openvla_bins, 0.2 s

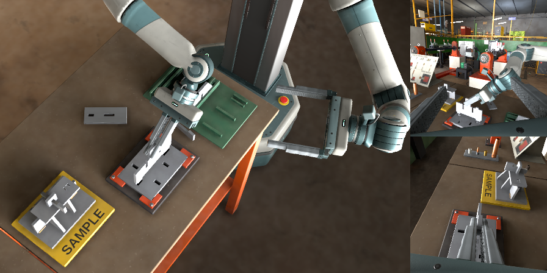R -143 41 1511, -49 83 27, -81 -54 22, 8. L 169 -48 1331, -98 -17 9, 19 -93 31, 128. Camera 1477, 8 -48 -88

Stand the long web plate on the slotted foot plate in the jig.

128 130 132 127 129 127 0 128 128 128 128 128 128 255
